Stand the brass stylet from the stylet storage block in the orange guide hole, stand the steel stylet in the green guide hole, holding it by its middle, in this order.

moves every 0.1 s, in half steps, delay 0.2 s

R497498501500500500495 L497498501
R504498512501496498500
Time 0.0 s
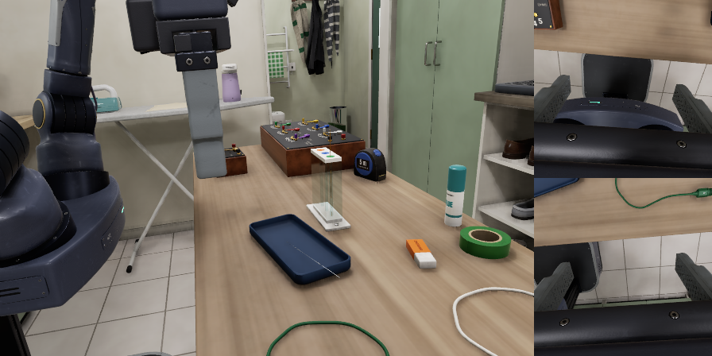C518 R486520331500600500519500402110e412446351 L465512440500600500519500402110e399444482

R513496528501490498484
R526496555503480497500
R539494577504470495472
R547494594505464493500
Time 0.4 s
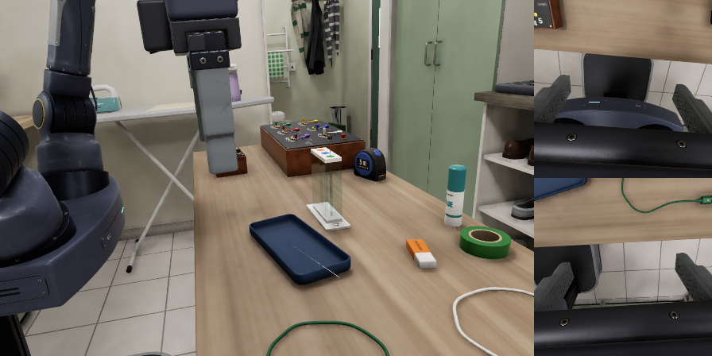C518 R488520335501600501524500403103e412446351 L465511439500600500519500402110e400444482

R551494599505462491488
R551494599507462492500
R551494599507460492489
R553494602507460494500
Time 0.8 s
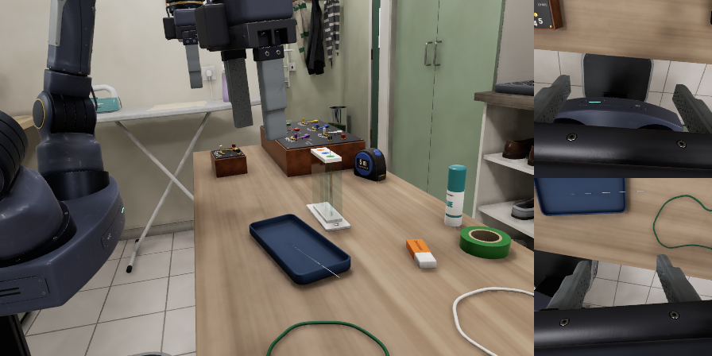C518 R498519353504600505547502412070e417447353 L465511440500600500519500402110e400444482

R553494602505462493488
R551494601505462491500
R550494599507462492488
R548494596507462492500
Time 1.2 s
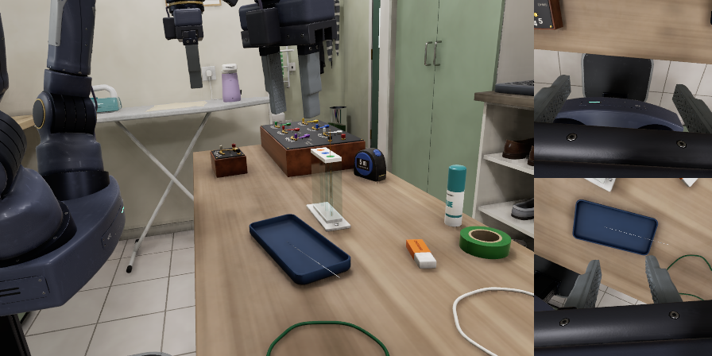C518 R510518377507599511572503431047e429449359 L465511440500600500519500402110e399444482

R547498594505462491490
R541510582505464491500
R531524564507466494495
R518534541504472495500 L497500501
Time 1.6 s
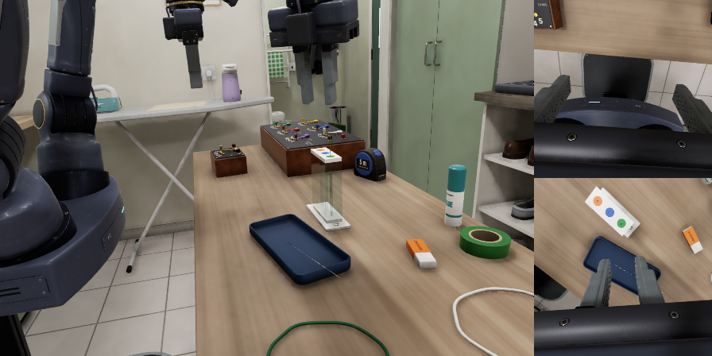C518 R520519395508598517588501453025e440454365 L465511440500600500519500402110e399444482

R509536521504480495500
R502526507503488497500
hold
hold
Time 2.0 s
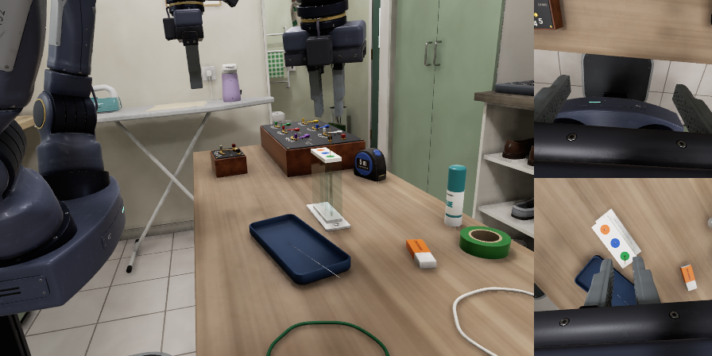C518 R523525401507597521594500466020e444456367 L465512440500600500519500402110e399444482

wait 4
R496498500
R496496500
hold
hold
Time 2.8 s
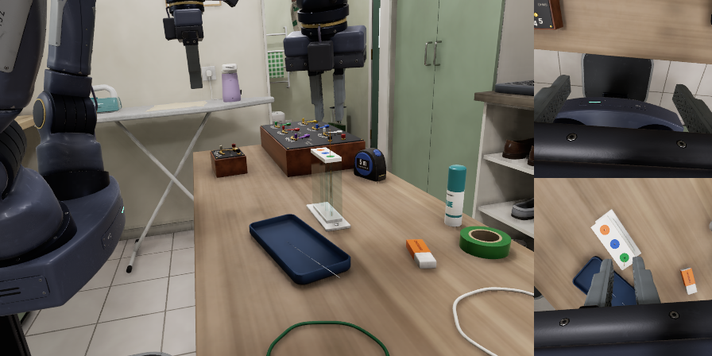C518 R523526401507597522595500468020e444456366 L465512440500600500519500402110e399444482

hold
R497512501498500499500
R499526502
R499536502
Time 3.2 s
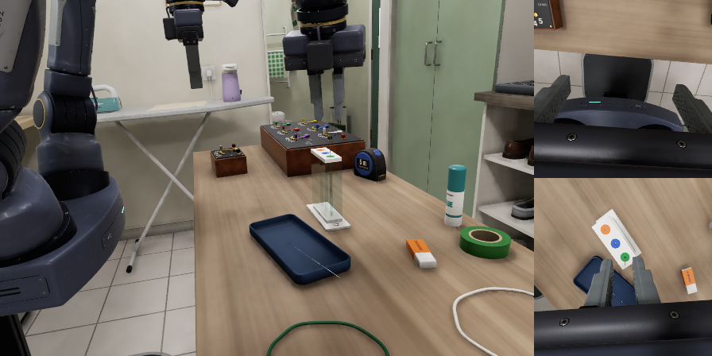C518 R523525401507597522595500468020e444456366 L465512440500600500519500402110e399444482

R498538499
R496534499
R498528499
R499516502
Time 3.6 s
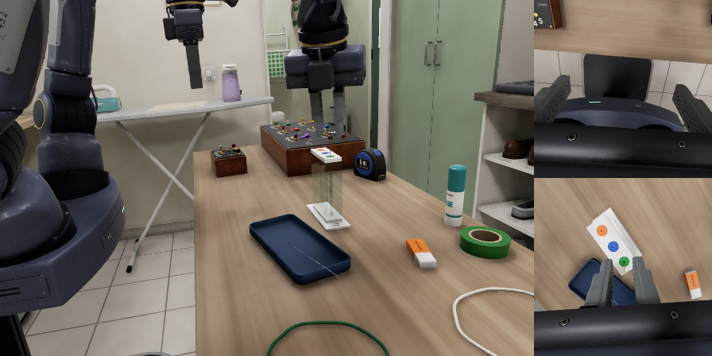C518 R523534401507597521595500468020e446458366 L465512440500600500519500402110e399444482

R497506501
hold
R497498501501500498480
R497498501
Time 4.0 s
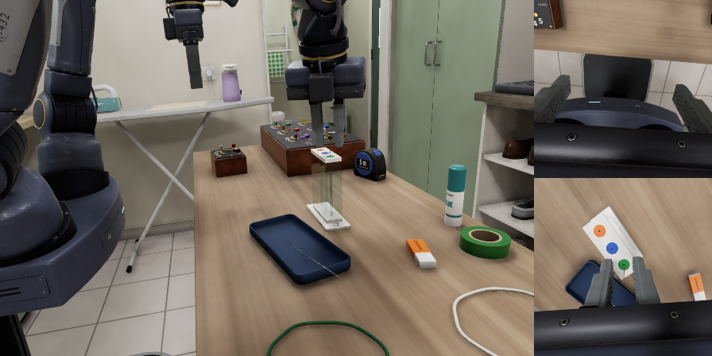C518 R523536401507597521595500468020e446458366 L465512440500600500519500402110e399444482

hold
hold
hold
hold
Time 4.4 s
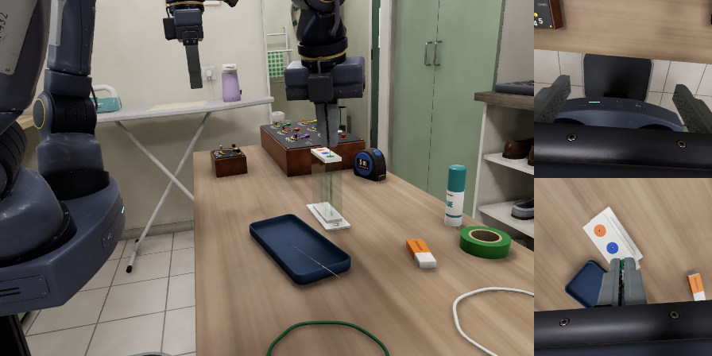C518 R523536401508597521595499468000e446458366 L465512440500600500519500402110e399444482

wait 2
R497480501
R497460501
R497438501
R497428501
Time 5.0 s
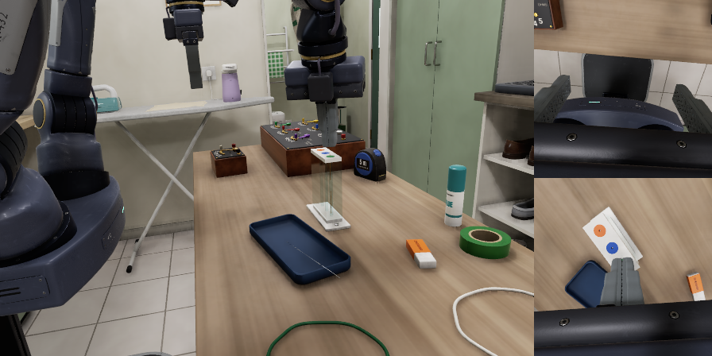C518 R523535401508597521595499467000e446458366 L465512440500600500519500402110e399444482

R497422501
R497420501
R497422501
R499426504499500502500
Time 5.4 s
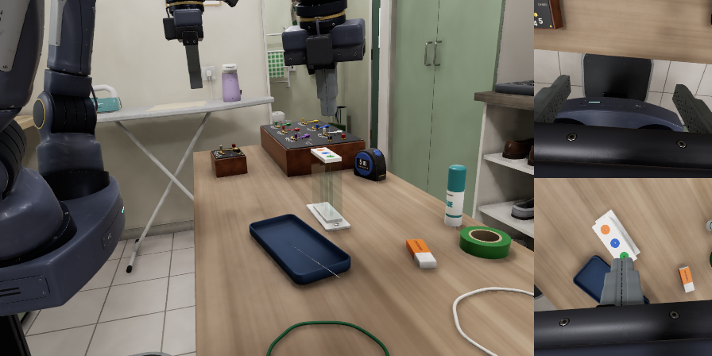C518 R523521401508597521595499468000e443456366 L465512440500600500519500402110e399444482

R495436518
R491452533
R487474549
R486492557
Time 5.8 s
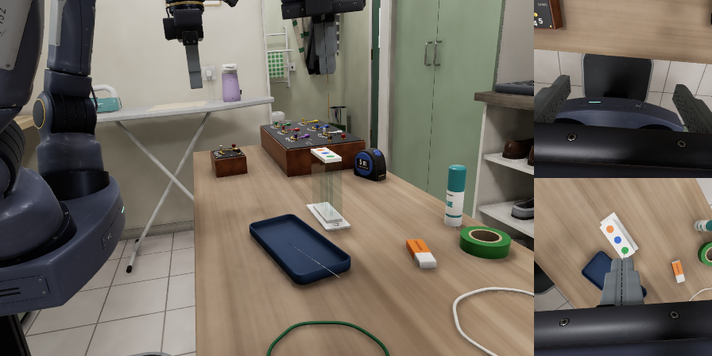C518 R523507402508597521595500468000e443455368 L465512440500600500519500402110e399444482

R491512546
R495522524
R495518507
hold
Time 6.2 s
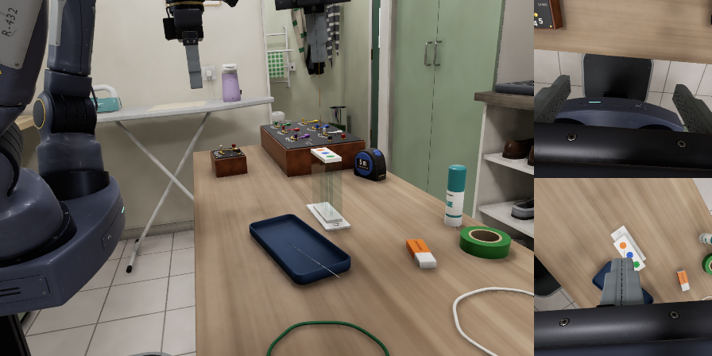C518 R521505412507598521595500467000e444455372 L465512440500600500519500402110e399444482

R497498501
hold
hold
hold
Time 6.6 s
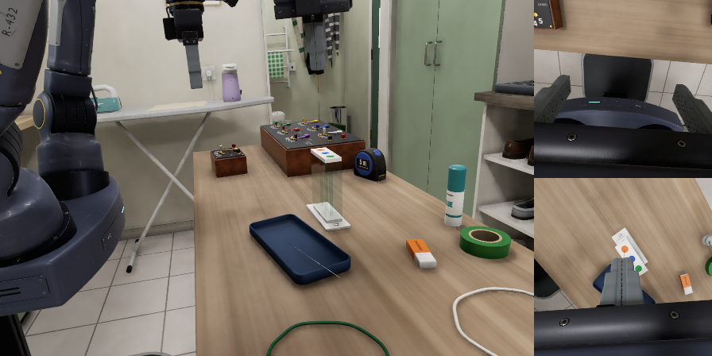C518 R521507413507597521595500467000e443455372 L465512440500600500519500402110e399444482

R497504501
R497510501
R498514499
R498512499
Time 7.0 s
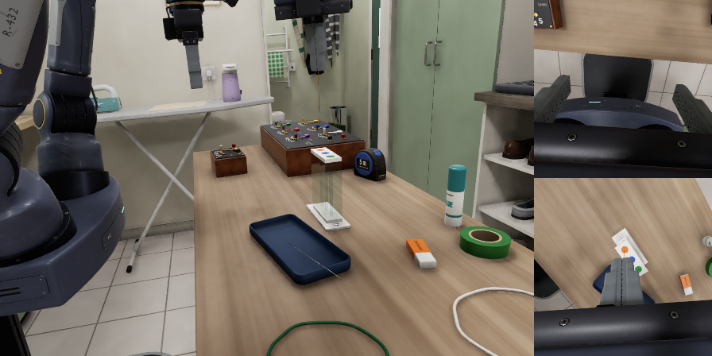C518 R521508413507597521595500468000e443455372 L465512440500600500519500402110e399444482

R498508499
R497506501
R497504501
hold
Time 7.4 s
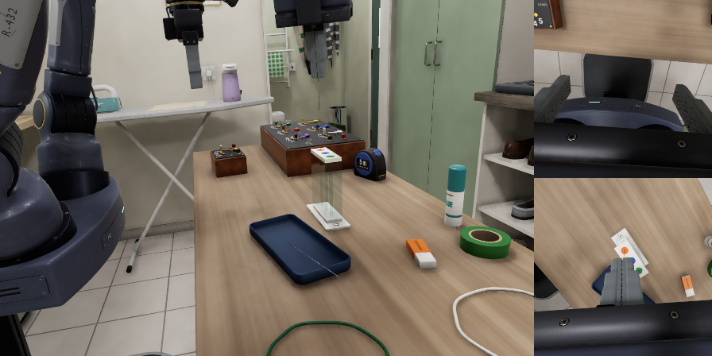C518 R521510413507597521595500468000e443455372 L465512440500600500519500402110e399444482

hold
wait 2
R497518501
R497538501
R498554499
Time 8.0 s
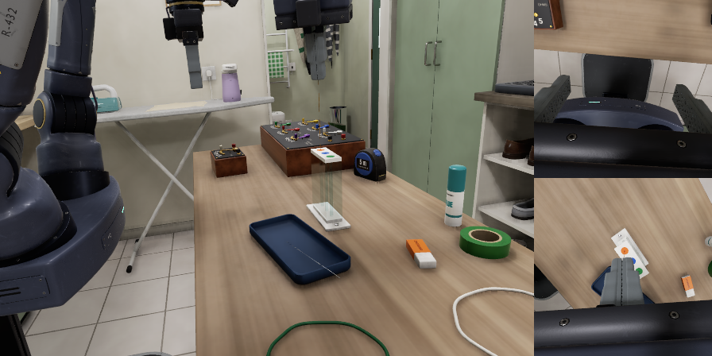C518 R521511413507597521595500468000e443455372 L465512440500600500519500402110e399444482

R498556499
R498560499
R497560501
R497556501
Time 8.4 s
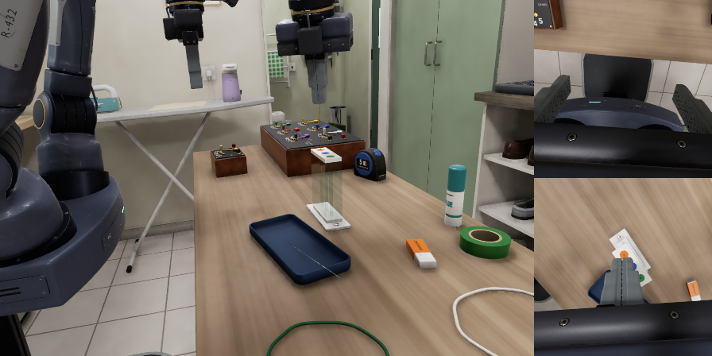C518 R521522413507597521595500468000e444456371 L465512440500600500519500402110e399444482

R498552499
R498538499
R497528501
R497512501
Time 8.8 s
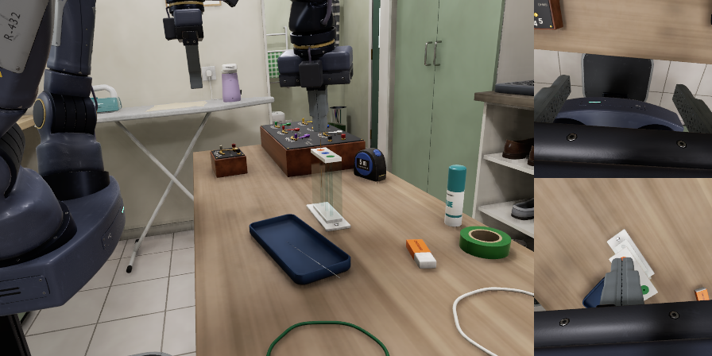C518 R521533413507598521595500468000e446457371 L465512440500600500519500402110e399444482

hold
hold
R498498499500500500514
hold
R497498501
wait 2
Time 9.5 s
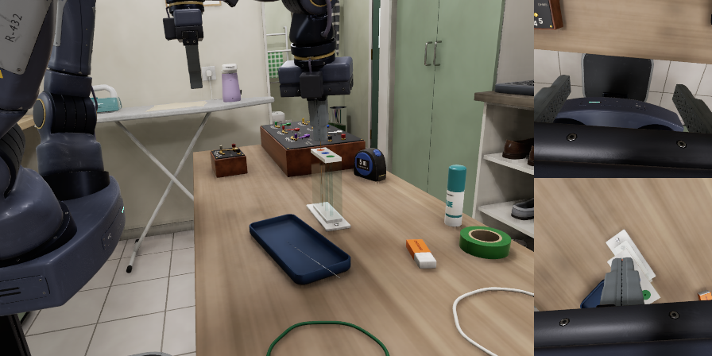C518 R521536413507597521595500468000e447458371 L465512440500600500519500402110e399444482

hold
hold
hold
R498478499 L511500498494502500500
R497456497 L526500495487504499500
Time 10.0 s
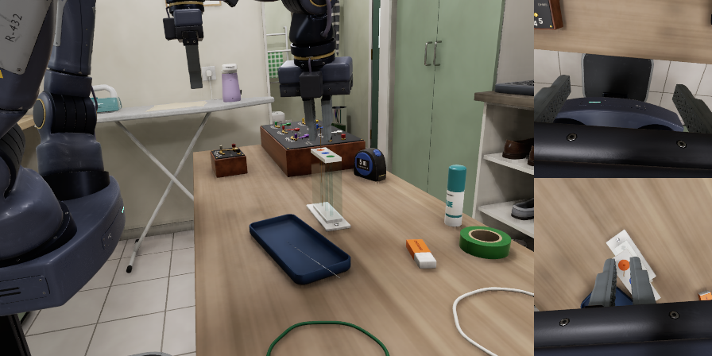C518 R521536413507597521595500468014e447458371 L465512440500600500519500402110e399444482

R494436487494496498500 L546500492478506500500
R487434472488490498500 L559502486471508502500
R479454449481484495500 L570502486467510502500
R472482429474478494500 L573502483465510501500
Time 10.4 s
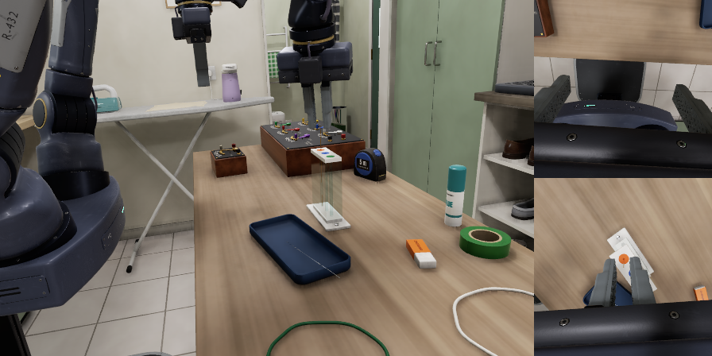C518 R521529412507598520595499468014e445456370 L470512439500600492517492402110e403445483

R470504422472476495500 L573500483465510501500
R471510425470474495503 L573500483465510501500
R473518425470474495500 L576500487463510501500
R474524430470476495500 L573500488463510501500
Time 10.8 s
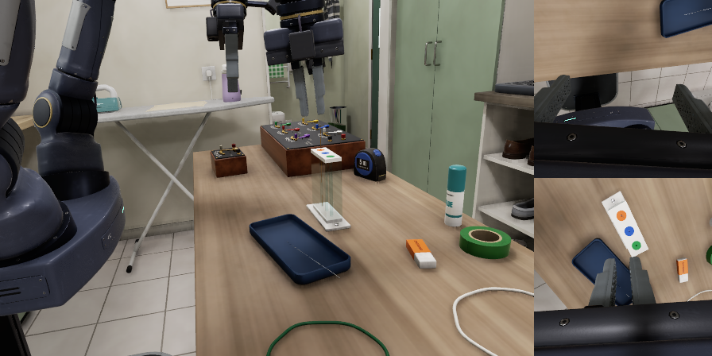C518 R516524399509599506598492483014e438453367 L485512435497595469510470405110e414450484

R475532432470476495500 L572500485465510501500
R477536437470476495500 L570498484466510500500
R477542437471476493500 L568498486468510500500
R478546440471476493500 L562498490470508501500
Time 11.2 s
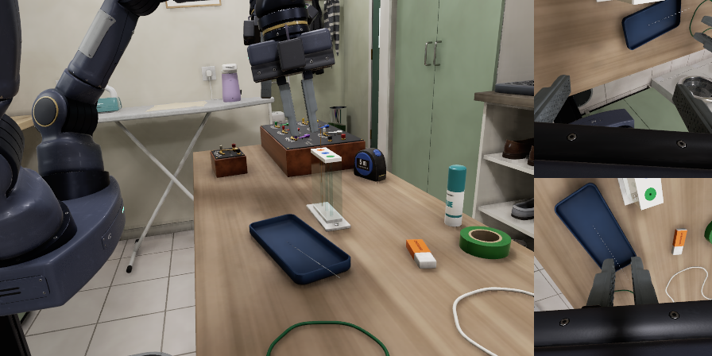C518 R511530382515598484599486505017e431450363 L502512432491583445504445417110e433463486

R482554448472476495500 L549498491476506501500
R487560456472476495500e509502516 L530498495483504500500
R495570470472476495500 L514498497
R501570481474478494500
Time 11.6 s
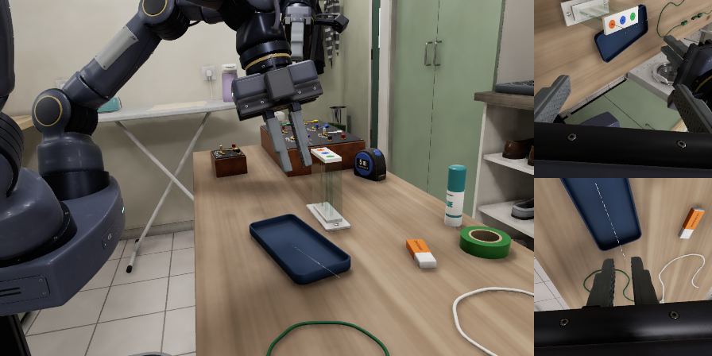C518 R507540371523592468596485525017e430449363 L514512430488571430500430429110e445476485

R503560493481484495500
R503544497486490497500
R500522500
R499506502498498499500
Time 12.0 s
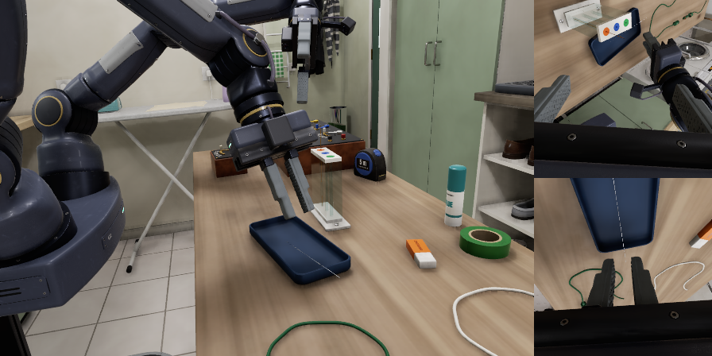C518 R508553367530586458591487539017e435451368 L516512430487569429499428430110e446477485

hold
hold
hold
hold
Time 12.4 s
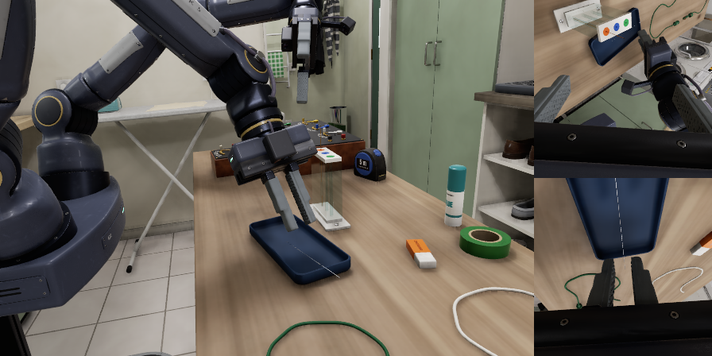C518 R508555367532584457590488542017e437452370 L515512430487569429499428430110e446477485

hold
hold
L495498502
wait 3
R501516496
R505534493498500499500
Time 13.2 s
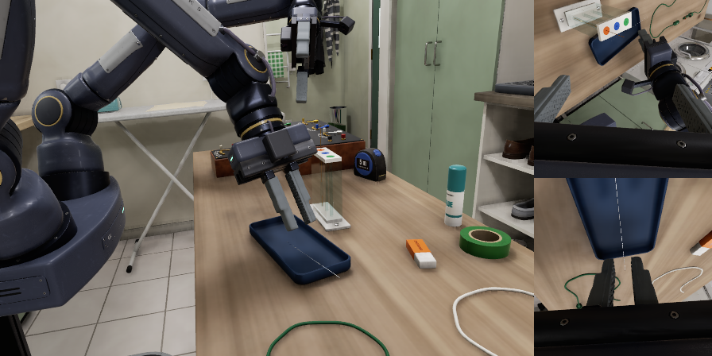C518 R508555367532584457590488542017e437452370 L515512430487569429499428430110e445477485

R507546494
R506546496
R504538500500502500500
R502526501
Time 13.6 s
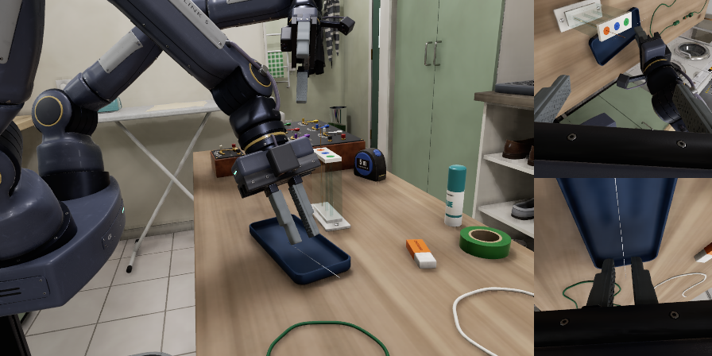C518 R509561366532584456590488542017e441454372 L515512430487569429499428430110e445477485

R499514502
R498504499
hold
R498498499500500500483
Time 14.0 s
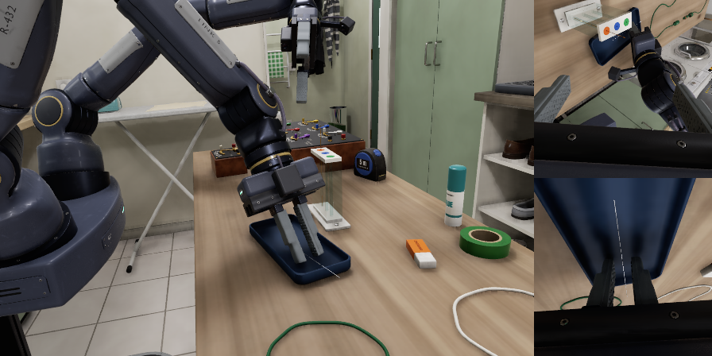C518 R510568366531584456590488541017e446457375 L515512430487569429499428430110e445477485

hold
hold
hold
hold
hold
